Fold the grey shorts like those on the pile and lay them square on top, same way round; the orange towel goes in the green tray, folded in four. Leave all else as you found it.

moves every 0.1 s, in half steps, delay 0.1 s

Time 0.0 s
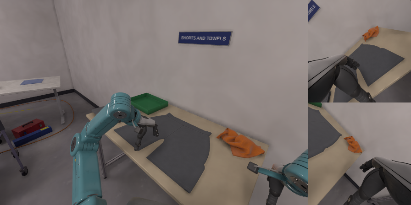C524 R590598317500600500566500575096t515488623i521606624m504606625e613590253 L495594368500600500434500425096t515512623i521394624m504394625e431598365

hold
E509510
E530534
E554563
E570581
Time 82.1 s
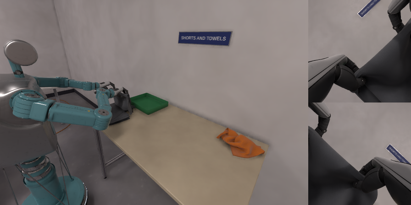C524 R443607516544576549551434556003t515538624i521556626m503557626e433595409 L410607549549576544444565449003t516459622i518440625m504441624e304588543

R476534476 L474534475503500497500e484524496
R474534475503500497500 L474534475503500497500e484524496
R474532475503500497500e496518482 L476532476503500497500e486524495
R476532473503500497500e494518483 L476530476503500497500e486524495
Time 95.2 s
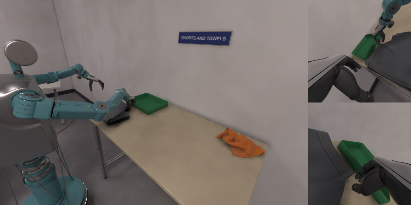C524 R453637528507599512549486586015t515532624i521561625m504561625e424594430 L374604550508600504409509460080t515501624i522406626m504406625e279580549

R503484483t500499500i500501500m500502500
R507466467t500497500i500503500m500503500
R507458456t500492500i500508500m500508500
R502456452499500501500t500498500i500503500m500502500
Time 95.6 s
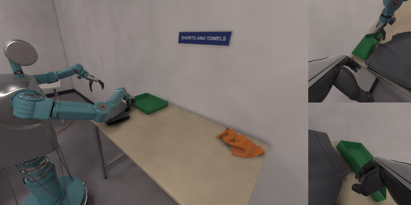C524 R454633524507599513549485586017t515531624i521562625m504563625e427594426 L374604550508600504409509460080t515501624i522406626m504406625e279580549

R501454448t500494500i500506500m500506500
R496452443499498501500t500498500i500502500m500502500
R491452441497496503500t500492500i500507500m500508500
R487452439t500498500i500501500m500502500
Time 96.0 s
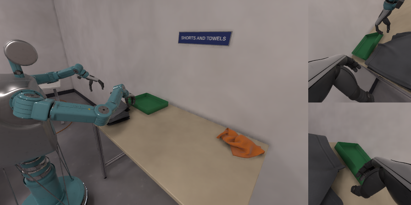C524 R454623513507599512548486586029t515525624i521569625m504569625e433593415 L374604550508600504409509460080t515501624i522406626m504406625e279580549

R484454439496496501500t501494500i500506500m500506500e522478449
R482458438494496503500t501498500i500502500m500501500
R479462441496496504500t500493500i500507500m500507500
R477466444497496503500t500498500i500502500m500502500
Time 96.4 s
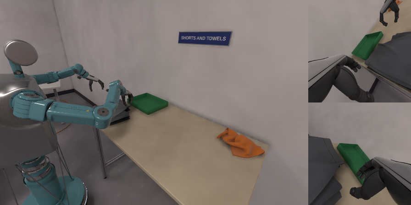C524 R451614500506599510546489588039t515520624i521574625m504574625e437589403 L374604550508600504409509460080t515501624i522406626m504406625e279580549

R475472448496496501500t500493500i500506500m500507500
R477476458t500490500i500510500m500510500
R487486476497498503500t500484500i500515500m500515500
Rt500486500i500514500m500514500
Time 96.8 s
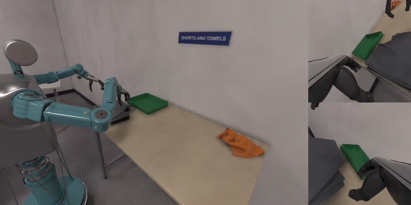C524 R446607489505600508544490589052t515514625i521580625m504581625e439587394 L374604550508600504409509460080t515501624i522406626m504406625e279580549

R500500500
Rm500504500
B500499500
B501497500
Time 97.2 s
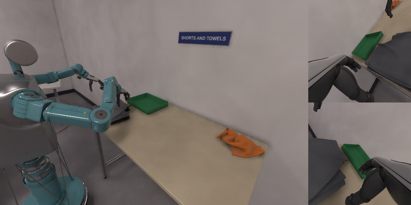C524 R445607487503600508544492589079t515500625i521594625m504594625e439586394 L374604550508600504409509460080t515501624i522406626m504406625e279580549

B502492499
B504487499
B506481499
B508476499
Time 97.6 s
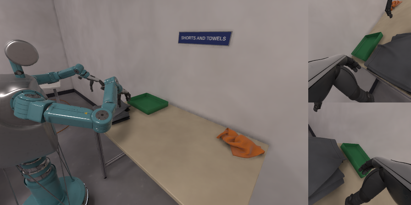C524 R448607486503600507544492589080t515499625i521594625m504595626e442586392 L377604549508600504409509460080t515501624i522406626m504406625e282580547

B509470499
B510466498
B512461498
B513457497
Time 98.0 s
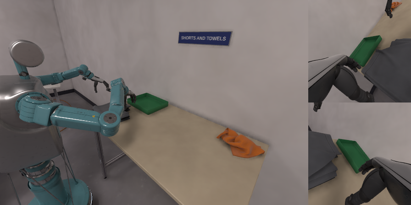C524 R461607479504600507544492589080t515499625i521594625m504595626e454586385 L390604542508600504408509461080t515501624i522406626m504406625e294580541

B514453497
B516449497
B517445497
B517442497
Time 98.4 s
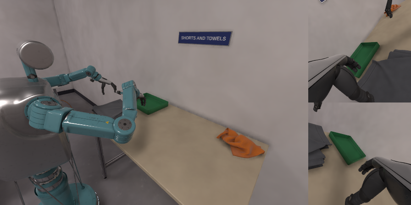C524 R480607467504600507545492589080t515499625i521594625m504595626e473586374 L410604531508600504408509462080t515501624i522406626m504406625e315580531

B518439497
B519437497
B520435496
B520434496
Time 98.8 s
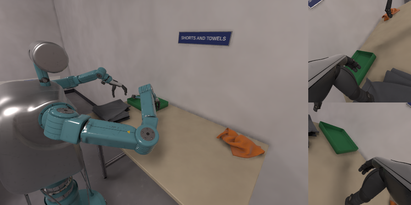C524 R506607452504600507546492588080t515499625i521594625m504595626e497586358 L436604516508600504408509462080t515501624i522406626m504406625e341580517

B521433496
B521432496
B521431497
B520432497
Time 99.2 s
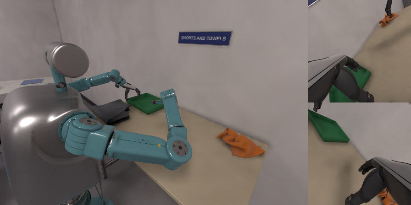C524 R534607434504600507547492588080t515499625i521594625m504595626e525586341 L465604500508600504407509464080t515501624i522406626m504406625e370580502

B520433496
B520434496
B520435496
B519437496
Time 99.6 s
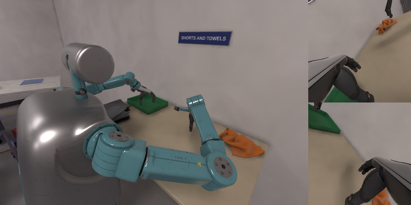C524 R562607416504600507548492587080t515499625i521594625m504595626e552586323 L494604483508600504407509465080t515501624i522406626m504406625e399580486

B519439497
B518442497
B516445497
B515449497
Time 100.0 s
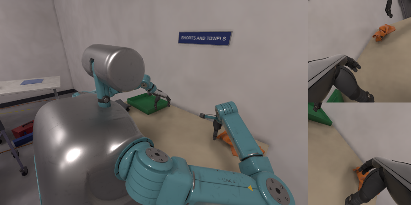C524 R588607400504600507549492587080t515499625i521594625m504595626e576586307 L520604467508600504407509466080t515501624i522406626m504406625e425580471

B515453498
B513457498
B512461498
B510466498
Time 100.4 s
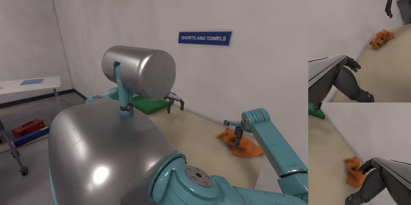C524 R608607387504600507550492586080t515499625i521594625m504595626e595586294 L541604455508600503406509466080t515501624i522406626m504406625e445580459

B509471498
B507476498
B506481499
B504487500
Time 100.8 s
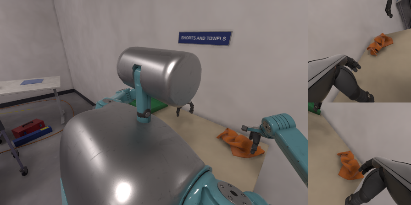C524 R620607379504600507550492586080t515499625i521594625m504595626e607586286 L553604446508600503406509467080t515501624i522406626m504406625e458580452

B503492500
hold
hold
hold
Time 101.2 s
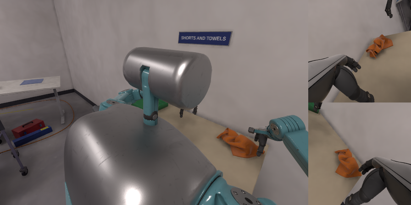C524 R624607376504600507550492586080t515499625i521594625m504595626e610586284 L557604444508600503406509467080t515501624i522406626m504406625e462580450

hold
hold
L501500498498492496500
L503500497495484493500t500495501i499503501m500502500
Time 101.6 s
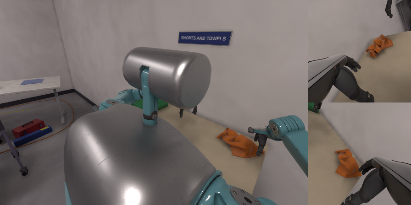C524 R623607376504600507550492586080t515499625i521594625m504595626e610586284 L557604444508600503406509467080t515501624i522406626m504406625e462580450

L505502497494480492500t500498500i500502500
L507502498493480489500t500496500i500502500m500501500
L508504496493478489500t500488500i500507500m500504500
L509504495493476489500t500498500i500501500
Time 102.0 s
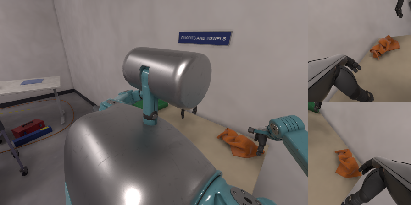C524 R623607376504600507550492586080t515499625i521594625m504595626e610586284 L558604444514599501412513454075t515498625i521408626m504407625e462581450

L512506495492474488500t500498500i500501500m500502500
L515506494492474488500t500494500i500504500m500504500
L517508496492472488500t500501500i500502500m500502500
L519510495492472485500t500496500i500502500m500503500
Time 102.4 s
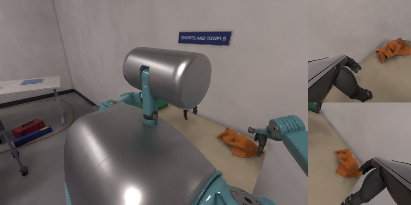C524 R623607376504600507550492586080t515499625i521594625m504595626e610586284 L561605443523597499424517438066t515492625i521411626m504410625e464584449

L522512495492472485500t500502500m500502500
L525512495492470485500t500498500
L528514495490470487500t500489499i500507500m500504500
L529518493490470487500t500498500i500502500m500505500
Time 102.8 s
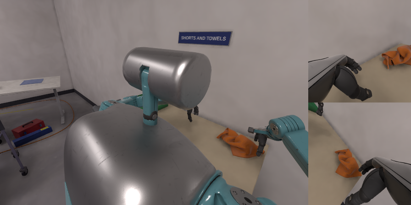C524 R623607376504600507550492586080t515499625i521594625m504595626e610586284 L566607442534594498441520422062t515490625i521413626m504414626e469589447

L531518495492468485500i500503500m500504500e540520484
L532520496492468485500t500498500i500501500
L535520496492470485500t500492499i500505499m500502499
L536522494492470485500t500498500i500503500m500504500
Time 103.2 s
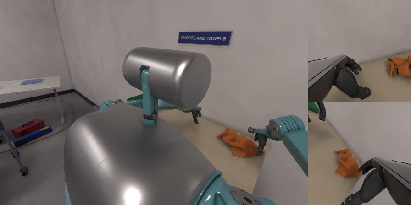C524 R623607376504600507550492586080t515499625i521594625m504595626e610586284 L573611441544590501463519409054t515487625i521417626m504418626e477594443

L536524494490468487500t500500499i500500499m500501500
L538526495490470487500t500496500i500503500m500503500
L538524495493470486500t500501500i500503500
L537524497493470486500t500498500
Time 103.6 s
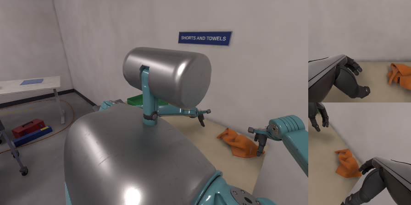C524 R623607376504600507550492586080t515499625i521594625m504595626e610586284 L582616440553585505487514402047t515482624i521420625m504421625e487600437

L537526497493472486500t501490498i500507499m500505499
L537526497493474486500t500499500i500504500m500504500e540510468
L538528498495476488500t500497500i500503500m500501500
L540532499497476487500t499503501m500501501
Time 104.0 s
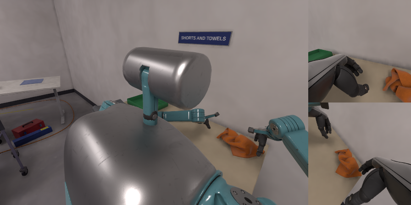C524 R623607376504600507550492586080t515499625i521594625m504595626e610586284 L590621440559580513509509401035t516476623i521427625m504425625e497604430

L543544502500478487500t500499500i500501500
L546552505503478487500t500495499i500504499m500502499
L547554506505480488500t500501500i500501500m500501500
L545548506503484490500t500496500i500503500m500502500
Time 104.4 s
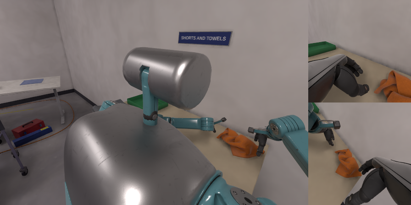C524 R623607376504600507550492586080t515499625i521594625m504595626e610586284 L599630441563574523527507404035t515477624i521428625m504426625e506606420

L526530503501490493500t500503501i500500501
L509510502501496496500t500498500i500501500m500501500
Lt500503500i500499500m500501500
Lt500502500
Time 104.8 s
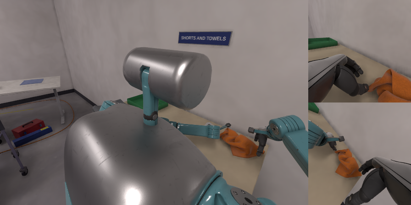C524 R623607376504600507550492586080t515499625i521594625m504595626e610586284 L606637442564571529535507407032t515476624i521429626m504428625e512606412

hold
L504504498
L507506498
L508506496
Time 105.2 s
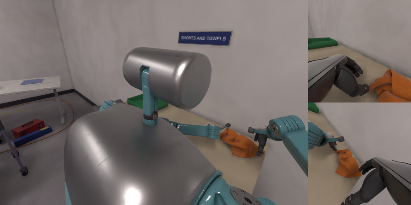C524 R623607376504600507550492586080t515499625i521594625m504595626e610586284 L606637442565570529535507407034t515478624i521429625m504429625e512606412

L507508498e508490496
L506508500e508490499
L508508499e508492496
L508508499e508494494
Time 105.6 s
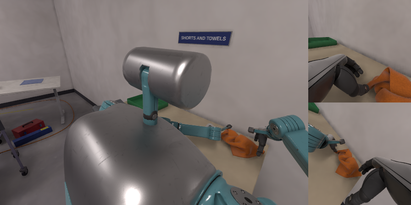C524 R623607376504600507550492586080t515499625i521594625m504595626e610586284 L607639441565570530535507407034t515478624i521429625m504429625e513605411

L508508499e508492494
L507508501
L507508504
L507508504
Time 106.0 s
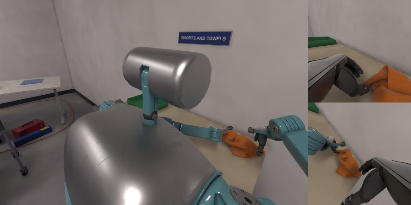C524 R623607376504600507550492586080t515499625i521594625m504595626e610586284 L609641441565570529535507407034t515478624i521429625m504429625e515603410

L507508504
L506508505e507490498
L506508505e508488499
L508506506e508490496
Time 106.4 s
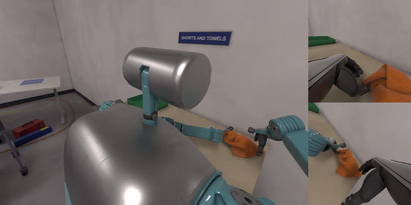C524 R623607376504600507550492586080t515499625i521594625m504595626e610586284 L611642442565570529535507407034t515478624i521429625m504429625e517602408

L506506505e509492492
L506506505e508492491
L508506506e509492492
L506506508e509492492
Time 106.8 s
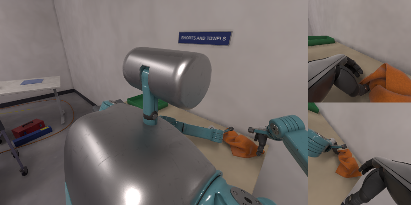C524 R623607376504600507550492586080t515499625i521594625m504595626e610586284 L612644443565570529535507407034t515478624i521429625m504429625e519600407

hold
hold
hold
hold
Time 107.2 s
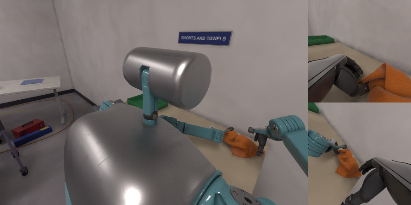C524 R623607376504600507550492586080t515499625i521594625m504595626e610586284 L613644444565570529535507407034t515478624i521429625m504429625e520599406

Lt500499500i500501500m500502500
Lt500495500i500505500m500505500
hold
Li500505500m500504500
Lt500496499i500503499
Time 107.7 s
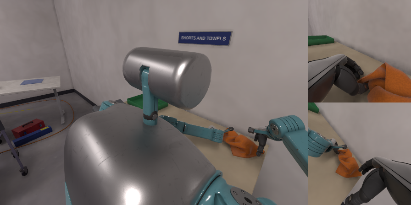C524 R623607376504600507550492586080t515499625i521594625m504595626e610586284 L613645444565570529535507407026t515474624i521433625m504433625e520599406

Lt499500500i500501500
Lt500497500i500502500m500501500
Lt501490498i500507499m500504499
Lt500498500i500502500m500504500
Lt500497500i500504500m500505500
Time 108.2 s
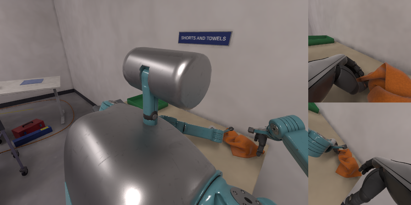C524 R623607376504600507550492586080t515499625i521594625m504595626e610586284 L613645444565570529535507407015t516467623i521438625m504436625e520599406

hold
Li500501500m500501500
Lt501490497i500506498m500503499
Lt502481493i499512495m500507497
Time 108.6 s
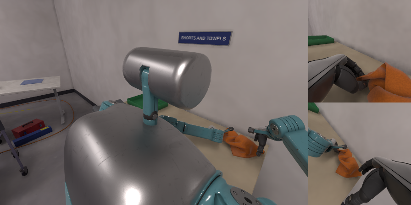C524 R623607376504600507550492586080t515499625i521594625m504595626e610586284 L613645444565570529535507407012t515467624i521440625m504440625e520599406

Lt502477491i499515495m500508497
Lt502480491i499513495m500507497
Lt502480491i499514495m500506498
Lt502479490i499515494
Lt503478490m501506498
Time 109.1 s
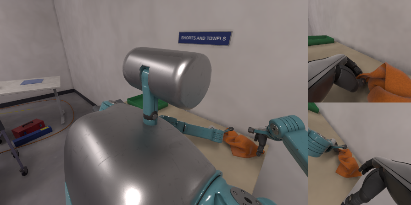C524 R623607376504600507550492586080t515499625i521594625m504595626e610586284 L613645444565570529535507407000t515460622i519444624m504446623e520599406

Lt503477490i500516493m501506498
hold
Li501517493m500506498
Lt504477489m500507497
Rt500501500i500499500m500499500 L502500501502502501500i502518493
Rt500503501i500497501 L496496505500506503500t503476489
Rt500501500i500498500 L491490508499510504500i500518492
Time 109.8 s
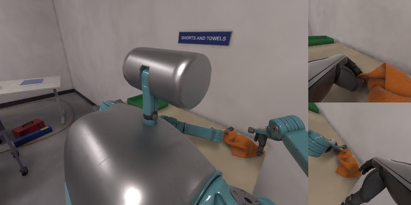C524 R623607376504600507550492586079t515500625i521594625m504594626e610586284 L613644444565571529534507406000t516460623i521445625m504447624e520599406

R499502502t500502500i500498500 L485488511498514506500m500507497e472498549
Rt500508500i500495500m500498500 L483486511498516509500t502475489i497518492e468496554
R500504503t500501500i500499500m500497500 L478484513498516509500e465496551
R500504503t500504500i500497500 L478486513499518507500e462496549
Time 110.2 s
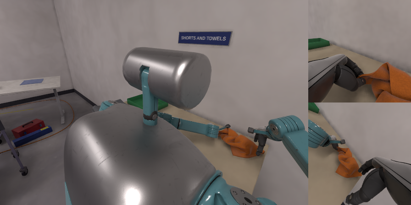C524 R623607377504600507550492586072t515505625i521590626m504593626e610586284 L610642446563574521524508403000t516459623i520444625m504448624e514599415

R500504503500502500500t500498500i500500499m500499500 L477484515499520507500t503474488i499520492m501507497
R500508506499506502500t500499500i500499500 L474486515498520509500i499520491m501508496
R501512514497510503500t500509500i500494501m500496500 L472486518498524512500
R501518524496516502500t500502499i500496500 L470488520500528513500m501508496
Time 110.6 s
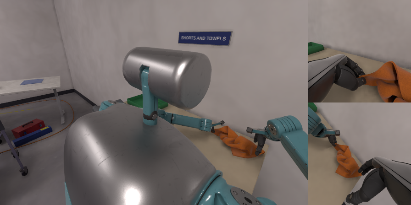C524 R623608378503600507553493584070t515504625i521589625m504591626e610587285 L604639449561578512509508401000t516459623i524446625m504448624e506598425

R502524535496518502500i500496500m500495500 L464486522503530513500
R504528542496518502500t500502500i500497500m500495500 L458486522504532514500
R504532548496520502500t500504500i500497500m500495500 L455486522506532515500
R503534552497520503500t500505500i500496500m500495500 L454488524506534515500
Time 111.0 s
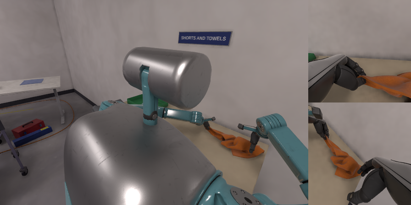C524 R624614385502600503564496577060t515509624i521583626m504585626e609588294 L596636453554584500485510402000t516459623i525446625m505448624e495596435

R503534549497518503500t500504500i500496500m500495500 L455490522504534514500e445470537
R503534547497518500500t500504500i500496500m500495500 L458490522504532514500
R504532542497518500500t500504500m500496500 L466488519504530514500
R502532535499516502500t500507499i500495499m500497499 L472492515504530514500
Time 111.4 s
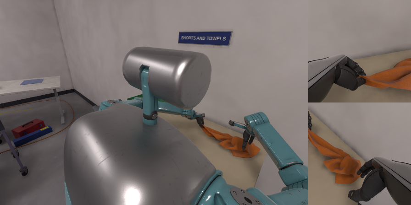C524 R624621396500600500574500567050t515514624i521578626m504579626e605590306 L586634457544589492461511409000t516459623i525446625m505448624e483590443

R502530528500516500500t500500499i500499500m500498500 L481494510504530514500
R502530525501514498500t500501500i500498500m500498500 L488496505504528514500
R501528524501514498500i500501500m500499500 L495498503504518508500
R502526523500512500500 L499500502
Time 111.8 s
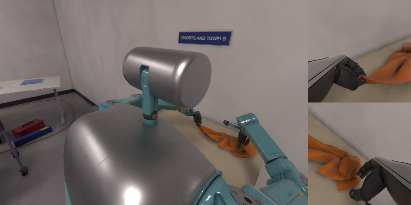C524 R625628402500600500581500558045t515517624i521576625m504576625e601592315 L582633459533594487442509419000t516459623i525446625m505448624e478585446

R502522520500512500500
R501520517500510500500
R499514510501506498500
hold
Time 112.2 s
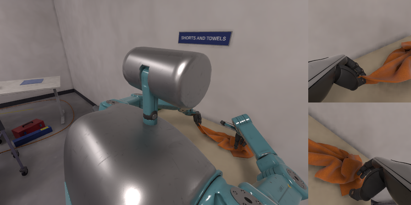C524 R625633406500600500586500551044t515517624i521576625m504576625e598593320 L582633459532594487441509420000t516459623i525446625m505449624e478585446

hold
R501500498
hold
R495504496500502500500
R491508492500504500500
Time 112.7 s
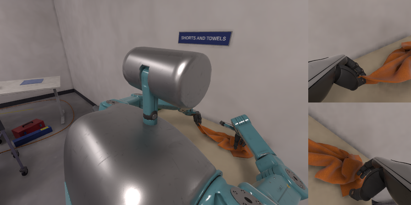C524 R625633406500600500586500551044t515517624i521576625m504576625e598593321 L582633459532594487441509420000t516459623i525446625m505449624e478585446

R488510490499506502500
R486512491
R488514493500504500500
R491514492500506500500
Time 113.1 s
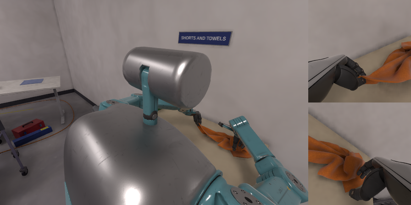C524 R623635404500600500588500548044t515517624i521576625m504576625e597595319 L582633459532594487441509420000t516459623i525446625m505449624e478585446

R492514494500506500500
R492514494500506500500
R494514495500506500500
R498516496500506500500
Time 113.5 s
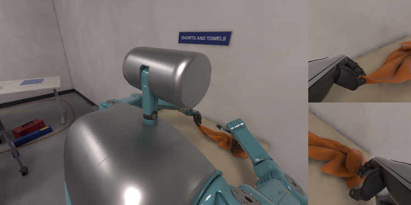C524 R621638403500600500590500545044t515517624i521576625m504576625e597598318 L582633459532594487441509420000t516459623i525446625m505449624e478585446

R500518500
R502520501499502502500e500500503
R504518501
R509516502
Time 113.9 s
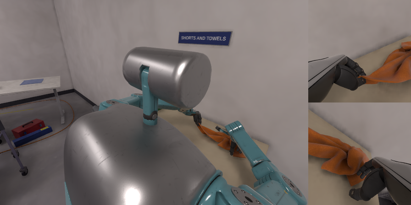C524 R621642403499600500591501542044t515517624i521576625m504576625e596599319 L582633459532594487441509420000t516459623i525446625m505449624e478585446

R509510505
R509506505
R513502506
R516502506
